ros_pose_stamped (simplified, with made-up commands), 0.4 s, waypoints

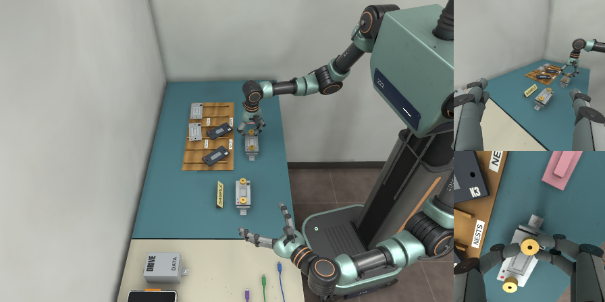R 452 -366 38, 0 0 -100, -98 -19 0, 21, tips 0 -21 130, 12 18 132, -12 14 132. L 573 164 225, 37 -91 -18, -93 -38 0, 126, tips 0 75 145, 12 -74 147, -12 -74 147. Base. Camera 757 625 1095, -12 -65 -75, -97 23 -4
right_pose: {position: {x: 0.4522, y: -0.3661, z: 0.0384}, orientation: {x: -0.772, y: 0.635, z: 0.001, w: 0.001}}
right_gripper: {position: 0.0206}
right_thumb: {thumb_x: 0.0000, thumb_y: -0.0215, thumb_z: 0.1299}
right_index: {index_x: 0.0115, index_y: 0.0183, index_z: 0.1319}
right_middle: {middle_x: -0.0115, middle_y: 0.0142, middle_z: 0.1320}
left_pose: {position: {x: 0.5733, y: 0.1637, z: 0.2251}, orientation: {x: 0.639, y: -0.430, z: 0.530, w: 0.356}}
left_gripper: {position: 0.1261}
left_thumb: {thumb_x: 0.0000, thumb_y: 0.0751, thumb_z: 0.1454}
left_index: {index_x: 0.0115, index_y: -0.0741, index_z: 0.1465}
left_middle: {middle_x: -0.0115, middle_y: -0.0741, middle_z: 0.1465}
base: {forward: 0.0000, left: 0.0000, turn_left: 0.000}

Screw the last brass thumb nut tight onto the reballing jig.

right_pose: {position: {x: 0.4524, y: -0.3668, z: 0.0388}, orientation: {x: -0.931, y: 0.365, z: 0.001, w: 0.001}}
right_gripper: {position: 0.0317}
right_thumb: {thumb_x: 0.0000, thumb_y: -0.0235, thumb_z: 0.1295}
right_index: {index_x: 0.0115, index_y: 0.0233, index_z: 0.1303}
right_middle: {middle_x: -0.0115, middle_y: 0.0260, middle_z: 0.1298}
left_pose: {position: {x: 0.5735, y: 0.1625, z: 0.2252}, orientation: {x: 0.638, y: -0.430, z: 0.530, w: 0.356}}
base: {forward: -0.0001, left: -0.0003, turn_left: -0.001}
